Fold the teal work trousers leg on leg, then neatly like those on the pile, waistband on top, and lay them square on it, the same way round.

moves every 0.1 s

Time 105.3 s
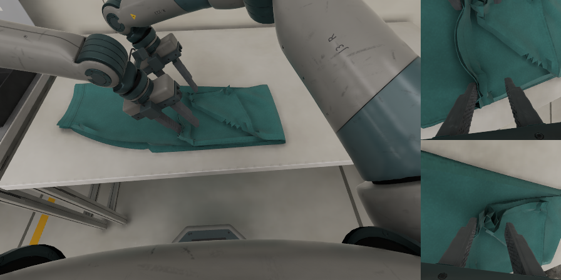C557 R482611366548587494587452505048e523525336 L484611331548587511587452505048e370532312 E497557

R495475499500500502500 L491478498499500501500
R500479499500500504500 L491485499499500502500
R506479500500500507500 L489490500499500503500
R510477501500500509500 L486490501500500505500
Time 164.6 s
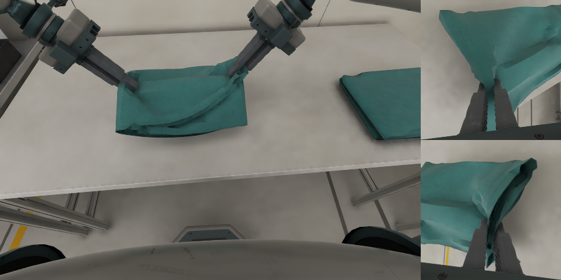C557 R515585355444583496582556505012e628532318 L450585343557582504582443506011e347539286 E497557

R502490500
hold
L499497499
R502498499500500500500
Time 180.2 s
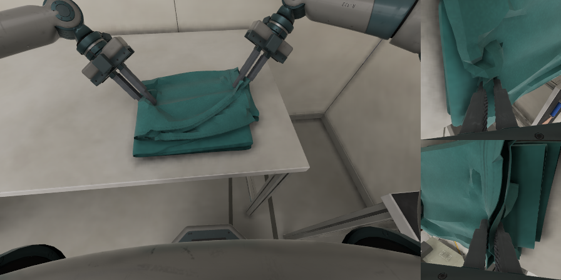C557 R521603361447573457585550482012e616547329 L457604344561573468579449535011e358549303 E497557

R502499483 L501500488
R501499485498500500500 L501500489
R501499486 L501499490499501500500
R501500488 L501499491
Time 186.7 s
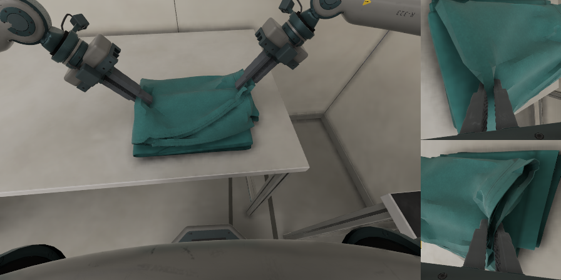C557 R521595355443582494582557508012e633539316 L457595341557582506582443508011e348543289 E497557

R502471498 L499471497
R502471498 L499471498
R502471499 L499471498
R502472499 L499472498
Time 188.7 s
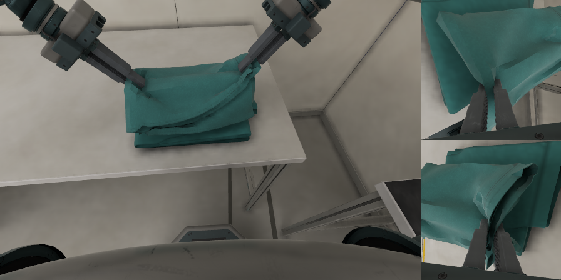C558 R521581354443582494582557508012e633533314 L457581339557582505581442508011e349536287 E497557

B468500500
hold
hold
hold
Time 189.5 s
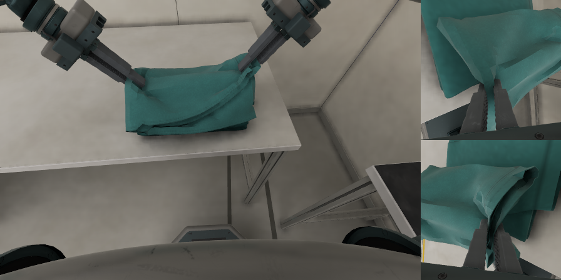C557 R521581355443582494582557508012e632533315 L456581340557582506581442508011e349537289 E497557

R502500501
hold
hold
hold
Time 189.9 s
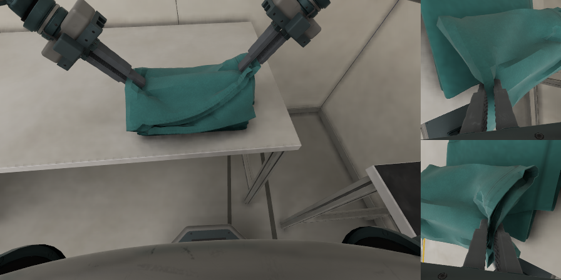C557 R521581355443582494582557508012e632533315 L457581340557582505581442508011e349537288 E497557

R500499498 L500499498500500500500
R500499499500500500500 L500499499
hold
hold
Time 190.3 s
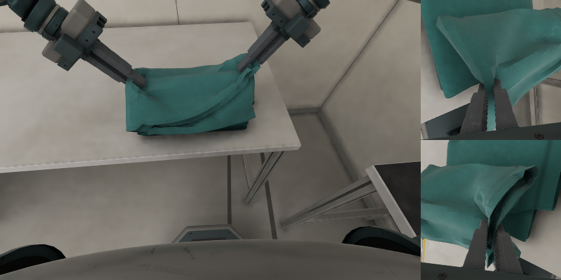C557 R521581355443582494582557508012e632533315 L457581340557582505581442508011e349537289 E497557

hold
hold
R502500497501500500500 L500499498501500501500
R502501495502500500500 L500500497502500501500
R502502493503500500500 L500502496503500501500
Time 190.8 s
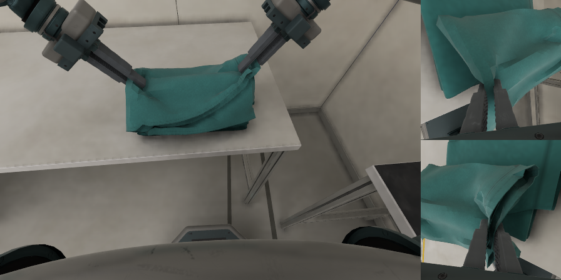C557 R521581354443582495582557508012e633533315 L457581340557582506582443508011e349536289 E497557

R502503491504500500500 L500503494504500501500
R502504489506500500500 L499505494505500501500
R503506488508500500500 L499506494507500501500
R503507487510500501500 L500508493509500501500
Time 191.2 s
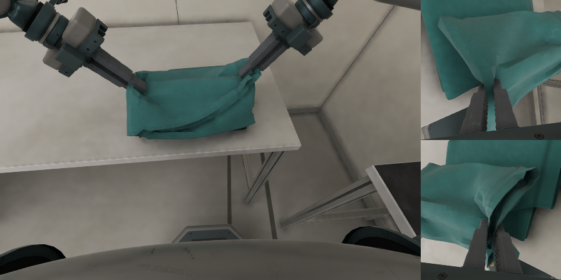C557 R521583351443582500582557512012e635533312 L457583339556582511582443504011e348537287 E497557

R503509488511500501500 L500509494511500501500
R503510490513500501500 L500511495513500501500
R502512494514500501500 L499511497515500501500
R502513497517499502500 L499513499517500502500
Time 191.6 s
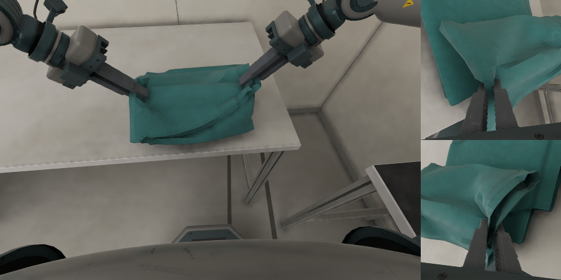C557 R522587348442580512581555520012e639535308 L457587337555580523583444496011e345539283 E497557

R501514500519499502500 L499514500519500502500
R501514502520500502500 L499514501520500503500
R501513504520500502500 L499513502520499502500
R500511506517500502500e507512493 L498511504517500502500
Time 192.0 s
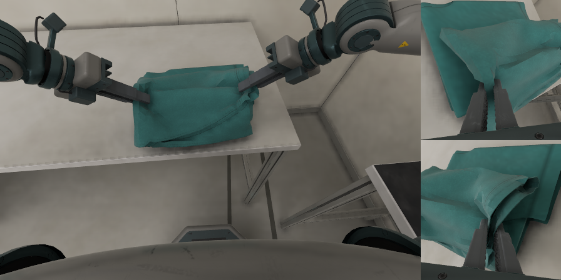C557 R522592349440575529580552532012e643539305 L457592338553575539584449484011e343543280 E497557

R500509508514500502500 L498509506513500501500
R499508511510500501500 L498507509510500501500
R499507514508500501500 L498507511509500501500
R499506518507500500500 L498506513508499501500
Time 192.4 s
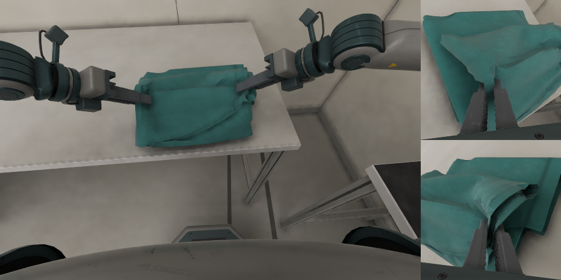C557 R521595353439570537579549537012e644543304 L456595342553571547585452478011e342547278 E497557

R499505521506500500500 L499505514506499500500e500504502
R499504522505500500500 L499504515505499500500
R500503521 L498503516
R500502520e496502506 L498502517
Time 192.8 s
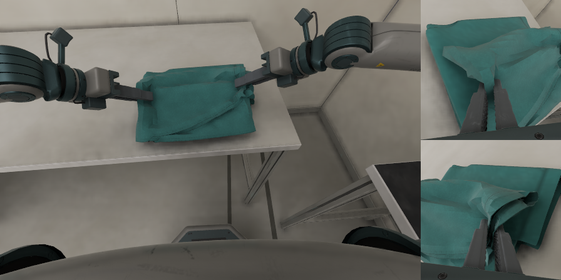C557 R521596360439568539578548539012e642545306 L456596347552568551585453476011e343547279 E497557

R500502520e494499507 L498502517
R500502519e494497507 L498502517
R500502519 L498502516
R500501517 L498501516
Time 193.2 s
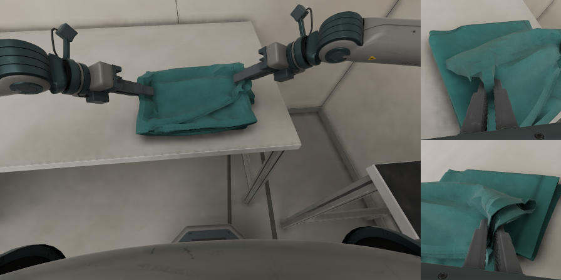C557 R520597367438568539578548540012e640544308 L456597352552568551585453477011e344547281 E497557

R500500516 L499500514
R500500513 L499500512
R500500511 L499500510
R500500508 L498500508
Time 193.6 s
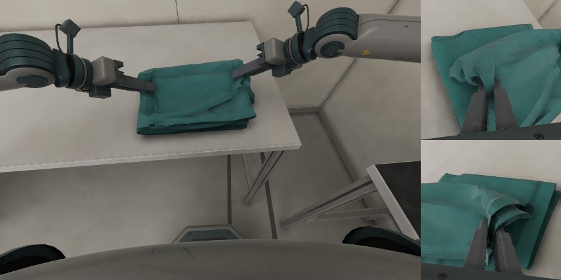C557 R520597371439568540579548540012e639544310 L456597357552568551585453476011e345548283 E497557

R501499506 L499499505
R501499504 L499499503
hold
hold
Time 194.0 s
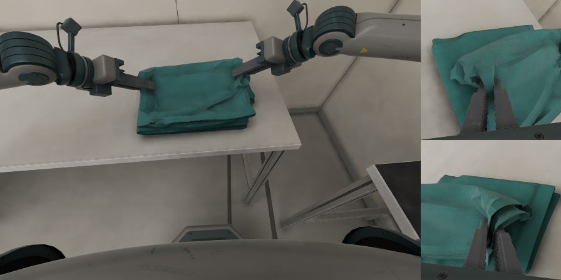C557 R520597372439568540578548540012e638544310 L455597358552568551585453476011e345548284 E497557

hold
R501500500
R501501500 L499501500
R501503501 L500503501500500500500
R501504502 L500505501
R501506503499500500500 L500505502499500500500
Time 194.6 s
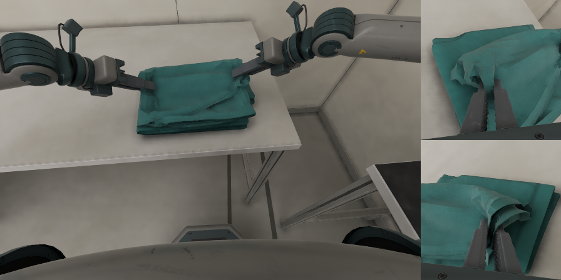C557 R520598373439568540579548540012e638544311 L455598358552568551585453477011e345548284 E497557

R501506503498500500500 L499506502498500500500
R500506503496500499500 L500506502496500500500
R500506503496500499500 L500506502495500500500
R500507503495500499500 L500506502494500499500
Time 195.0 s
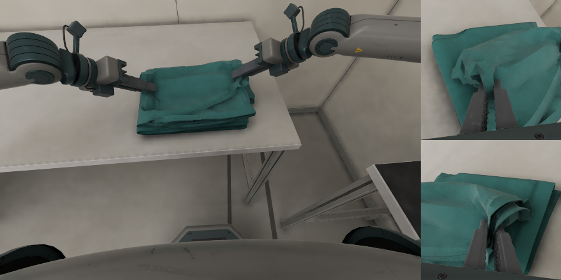C557 R520600374439570537579549538012e637545312 L455601359552570548585452478011e346548286 E497557

R501507503494500499500 L500506502493500499500
R501507502492500499500 L500507503492500499500e505496508
R501507503491500499500 L500507503492500499500e507494510
R500507503491500498500 L500507503491500499500e505495509
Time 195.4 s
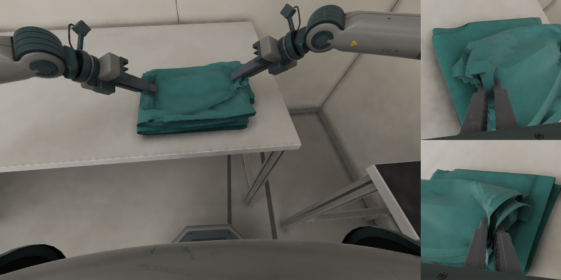C557 R520603375439573531579552533012e635545314 L455603361553574542584449483011e347548288 E497557

R500507502491500498500 L500506502491500499500
R500506502492501498500 L500505502492500500500
R501505501494501499500 L500504501493500500500
R501503501496500499500
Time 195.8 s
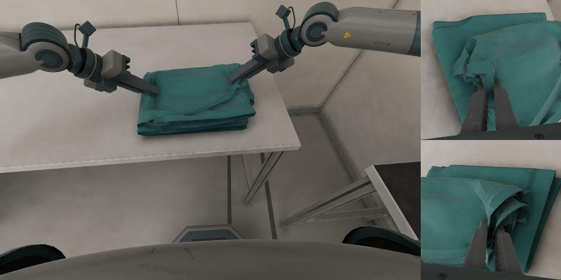C557 R519606376440576524579554528012e633545317 L455606361554577535584447487011e349547290 E497557

hold
hold
hold
hold
R501501500500500501500 L500500499500500498500
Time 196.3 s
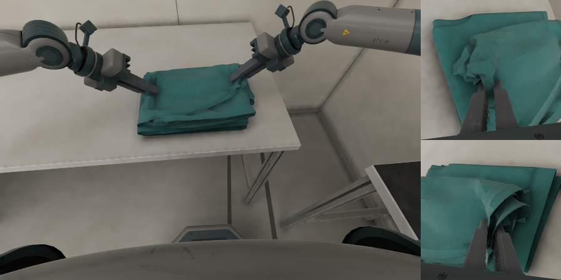C557 R519606376440577522579554528012e632545317 L455606362554577533583446488011e349547291 E497557

R501501499499499504500 L500500499500501496500
R501500499498497508500 L500499499499503491500
R501499499497496512500 L500499499499505487500
R501499500496495515500 L500498499499505484500
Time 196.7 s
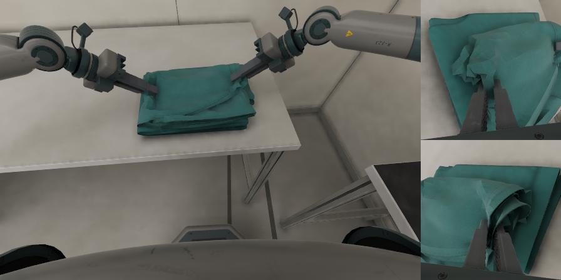C557 R519605376432571518573562529012e634549316 L455606361563571530577438486011e347550288 E497557

R501498499495495516500 L500498499499505483500
R501498499495495517500 L500497499499505483500
R501497499495495517500 L500497499499505483500
R501497499496495517500 L500497499499505482500
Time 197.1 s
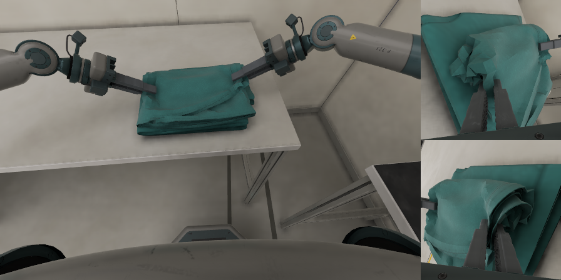C557 R519605376419558509558576528012e636558312 L455605361577559525563424483011e345556283 E497557

R501497499496495517500 L500496499499505482500
R501497499496495517500 L500496499499505482500
R501497499495496517500 L500496499499505482500
R501497499496496515500 L500497499500503485500
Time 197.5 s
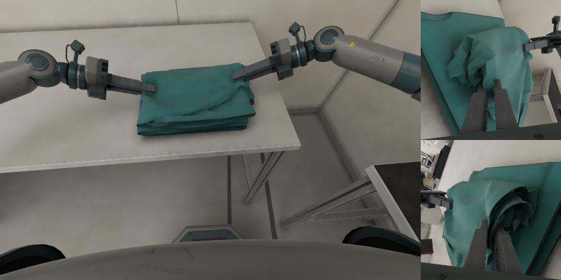C557 R519604375410543502542587527011e636569310 L455604361588543519546413481011e344565280 E497557

R501497499497498511500 L500497499500502488500
R501498499499498507500
hold
hold
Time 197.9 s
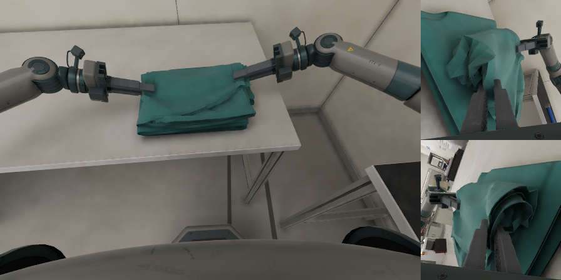C557 R519604376407535500534590526011e636574309 L455604361592536518539410481011e345570279 E497557

hold
hold
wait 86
R502498499499500499515 L498498500499500500515
R502498500498500499500 L497498500498500500500
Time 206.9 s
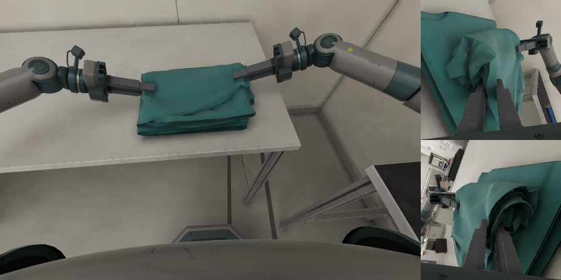C557 R520604376407535500534590526026e636574309 L455604361592536518539410481026e345570279 E497557

R502498500
R500500500499500501500 L500499499499500499500
R498500499500500502500 L502500499
R496500498501499503500 L505500499501500499500
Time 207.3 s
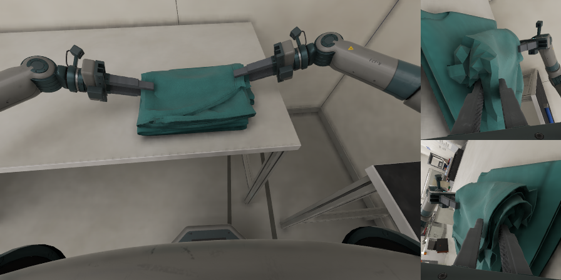C557 R520604376406535499534591525026e636574309 L455604361592535518538409482026e345570279 E497557

R493499497502499504500 L508499499502501499500e503501506
R490499497502499505500e495508503 L511499498502501499500
R488499497502499506500 L512499498502501499500
R487499496502499506500 L513500498502501499500
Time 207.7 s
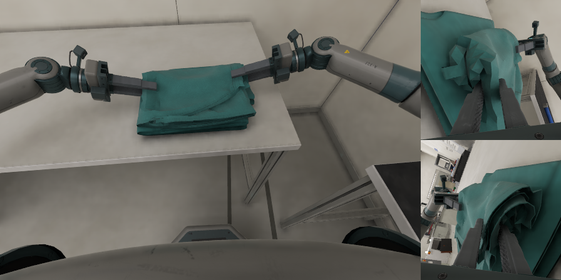C557 R517603375405531499529592527026e635576310 L458603361592534518537409480026e345570281 E497557

R488500496502499506500 L513500498503501499500
R488499496502499506497 L513500498503501499500
R489499497502499505509 L511499498502501499500
R491499497501500504500 L509500498502501499500
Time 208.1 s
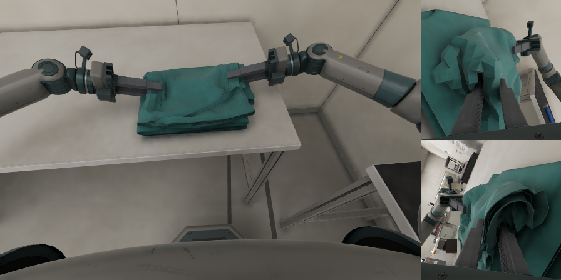C557 R513603374403524498523593529026e633580310 L461603361593532518536409477026e346572282 E497557

R494499498501500503500 L506500498
hold
hold
hold
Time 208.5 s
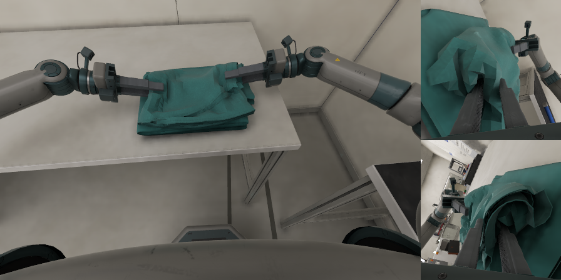C557 R512603374402522498520593530026e632582310 L463603360593532517535410476026e347572282 E497557

hold
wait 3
R499497498500500500509 L502497499500500500509
R498495497500500500521 L503495498500500500521
R498492496 L504492498
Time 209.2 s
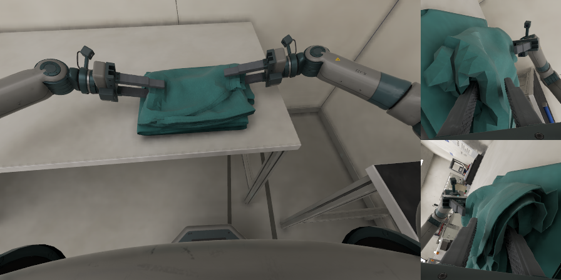C557 R512602374402522498520593530047e632582310 L463602360593532517535410476047e347572283 E497557

R499492497500500500510 L503492498500500500509
R498490497 L504490498
R499492497 L503492498
R499493498 L503493498
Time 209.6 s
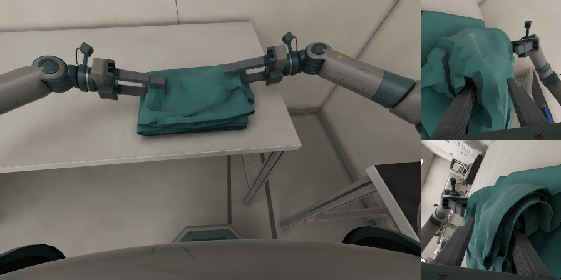C557 R511600373402522498520593530057e633580310 L464600360593532517535410476056e347571283 E497557

R499496498
hold
hold
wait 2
R502499499498500500500 L498499499498500499500
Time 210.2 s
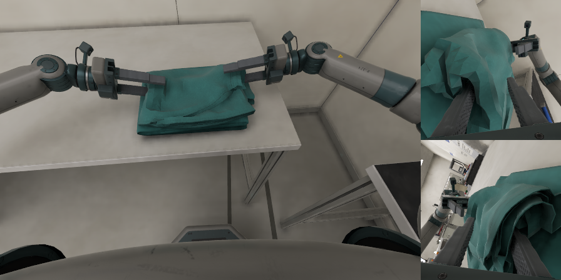C557 R511599373402522498520593530057e633580310 L464599360593532517535409476056e347570283 E497557

R505499500496499500500 L495499499496500499500
R509499501493499500500 L492499500493500499500
R511499502491499500500 L490499500491500498500
R511499502490499499500 L488499501490500498500
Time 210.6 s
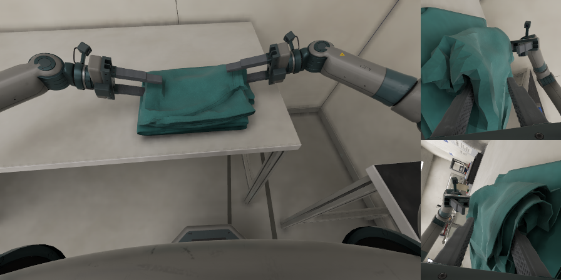C557 R514599373402522496520595523057e633580310 L461599360594532515534407484056e346570282 E497557

R512499503490499499500 L488500500490500498500
R510499502491499499500 L489499500492500499500
R509499501492499500500 L491499500493500499500
hold
